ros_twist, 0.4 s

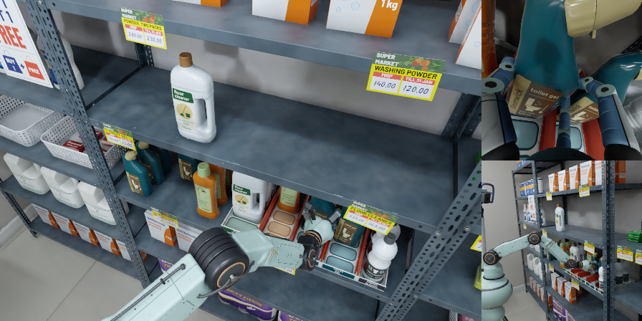R 756 -353 118, 95 -15 -26, -16 -99 1, 75, tips 0 -81 146, 18 20 149, -21 20 148. Base. Camera -39 -377 1071, 66 30 -69, 41 -91 0

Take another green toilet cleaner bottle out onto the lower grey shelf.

twist: {linear: {x: -0.063, y: 0.006, z: 0.045}, angular: {x: -0.07, y: -0.01, z: 0.00}}
gripper: {position: 0.060}
thumb: {thumb_x: 0.000, thumb_y: 0.000, thumb_z: 0.000}
index: {index_x: 0.000, index_y: 0.000, index_z: 0.000}
middle: {middle_x: 0.000, middle_y: 0.000, middle_z: 0.000}
cmd_vel: {linear: {x: 0.000, y: 0.000}, angular: {z: 0.000}}
